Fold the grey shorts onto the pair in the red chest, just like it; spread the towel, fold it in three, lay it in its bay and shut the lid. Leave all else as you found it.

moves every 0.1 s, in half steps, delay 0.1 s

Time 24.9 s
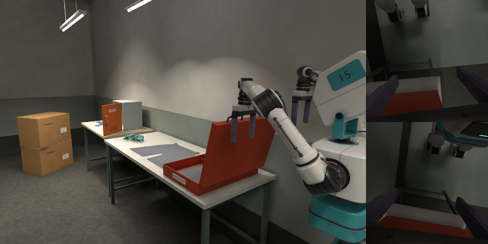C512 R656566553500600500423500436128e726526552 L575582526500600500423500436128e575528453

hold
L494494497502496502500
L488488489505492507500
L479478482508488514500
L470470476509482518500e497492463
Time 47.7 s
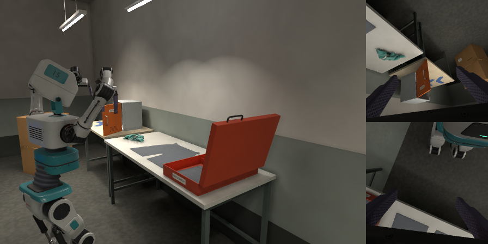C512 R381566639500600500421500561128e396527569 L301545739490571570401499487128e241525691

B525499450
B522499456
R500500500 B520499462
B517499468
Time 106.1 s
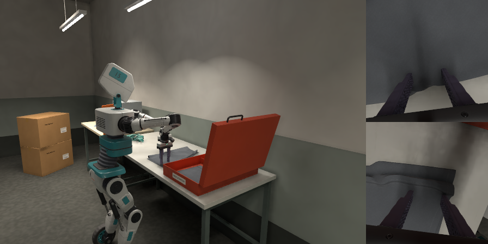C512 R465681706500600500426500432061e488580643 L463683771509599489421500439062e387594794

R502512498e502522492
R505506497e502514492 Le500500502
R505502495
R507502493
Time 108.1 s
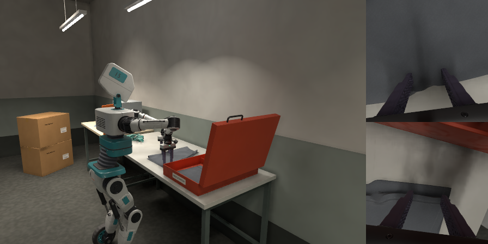C512 R473680697500600500426500432061e486582630 L463683771509599489421500439062e387594794

R511508488
R511508488
R511506486
R513504484e494512476
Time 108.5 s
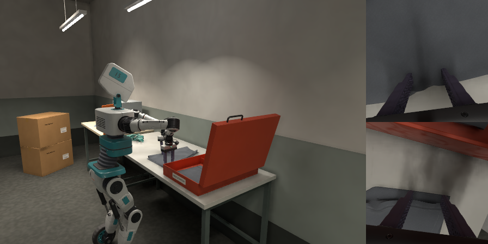C512 R475682694500600500426500432061e486583627 L463683771509599489421500439062e387594794

R513502484e494514476
R511502488e496510481
R510502492e498500491
Re499500496
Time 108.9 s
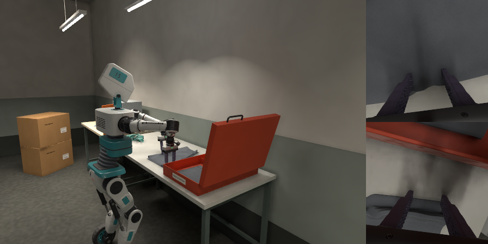C512 R477682692500600500426500432061e485585623 L463683771509599489421500439062e387594794

R502500498
hold
hold
R501484504
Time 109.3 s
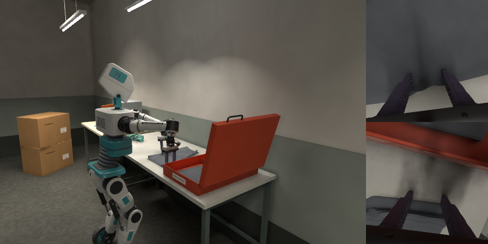C512 R478682691500600500426500432061e484585622 L463683771509599489421500439062e387594794

R500468508500500500503
R501458515
R506458522
R510472531498502498500
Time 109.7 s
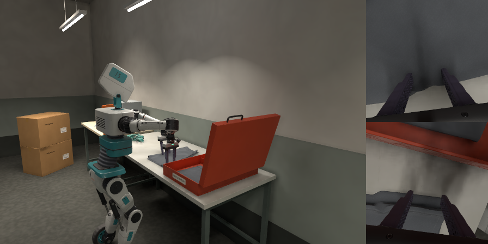C512 R478674694500600500426500432064e484583623 L463683771509599489421500439062e387594794

R513488539496502497500
R518498552494504497500
R526502566493504495500
R532504577493504495500e509490591
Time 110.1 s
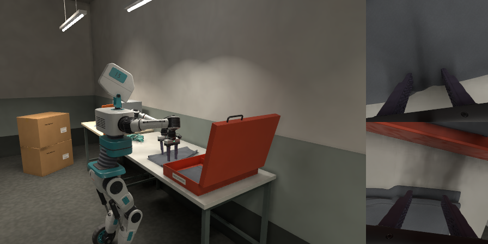C512 R483672706503600496425500434064e487581638 L463683771509599489421500439062e387594794

R533504582495506495500
R533504580495506493500
R532504576495504493500
R527506560495504495500
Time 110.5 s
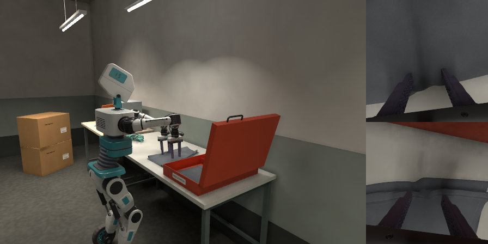C512 R490673724506599491422499438064e487582659 L463683771509599489421500439062e387594794

R522510545497504495500
R514522531499502496500
R508534522
R504534511
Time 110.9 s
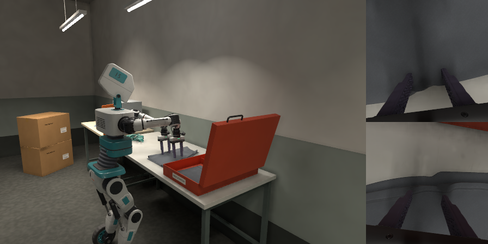C512 R493678731508599488421499439064e485585669 L463683771509599489421501439062e387594794

R503526505
R502518500
R500514500
R500508500
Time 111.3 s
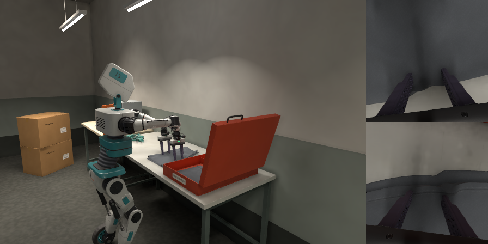C512 R493682732509599489421500439064e485588670 L463683771509599489421500439062e387594794

R500504500
R500504500
hold
hold
R500504500500500500493 L500504500500500500494
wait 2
R500504500500500500504
hold
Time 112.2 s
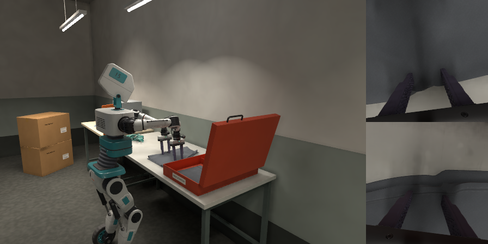C512 R493683732509599489421500439064e485588670 L463683771509599489421501439057e387594794

L498504500
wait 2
R500504498500500500492 L500504500500500500494
hold
L498504500500500502493
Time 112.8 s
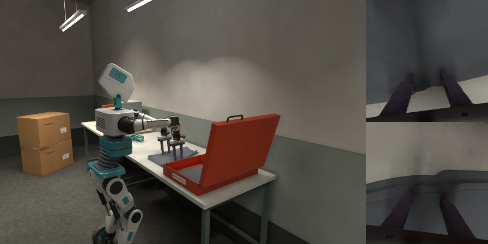C512 R493683732509599489421500439058e485588670 L463683771509599490421501439056e387594795

L498504500500500502504
L500504500
hold
hold
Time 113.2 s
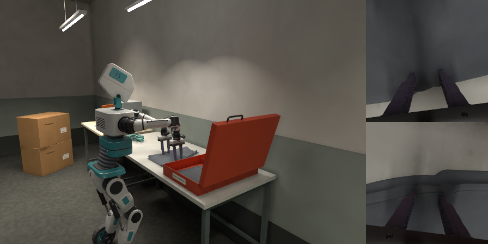C512 R493683732509599489421501439050e485588669 L463683771509599489421500439050e387594794

R500504500500500500494 L500504500498500500493
hold
R500504498 L500504500500500500500
L500504500500500500504
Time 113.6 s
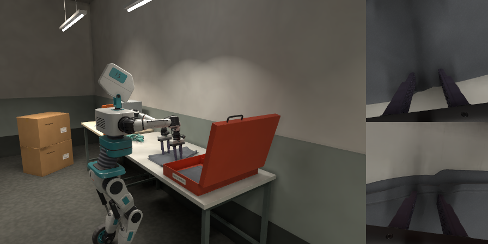C512 R493683732509599489421501439044e485588669 L463683771509599489421500439050e387594795

hold
hold
R500504498498500500493 L498504500500500500492
hold
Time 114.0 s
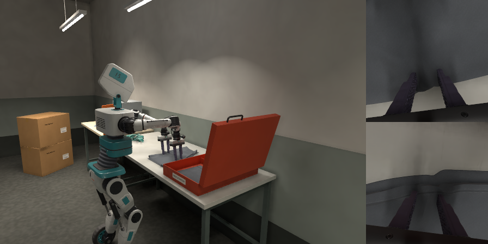C512 R493683732509599489421501439044e485588670 L463683771509599489421501439045e387594795

hold
R500504498500500500504
hold
hold
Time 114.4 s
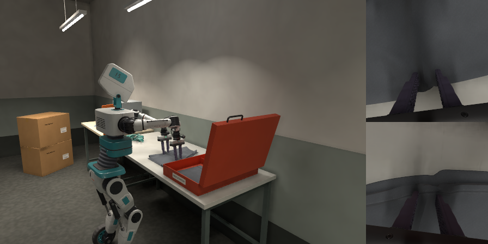C512 R493683732509599489421501439038e485588670 L463683771509599489421501439037e387594795

R500504500500500502493 L500504500500500500494
hold
R500504498500500500493
hold
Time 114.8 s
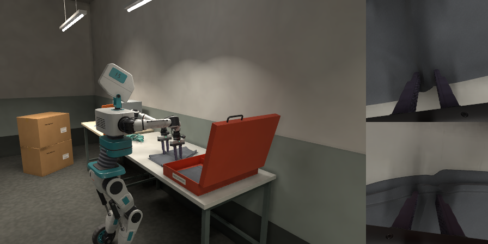C512 R493683732509599489421500439038e485588669 L463683771509599489421501439031e387594795

hold
hold
hold
hold
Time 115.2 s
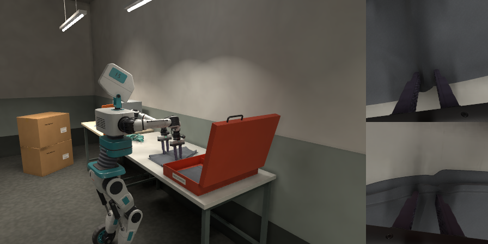C512 R493683732509599489421500439032e485588669 L463683771509599489421501439031e387594795

R500504498498500500493 L500504500500500502493
hold
hold
hold
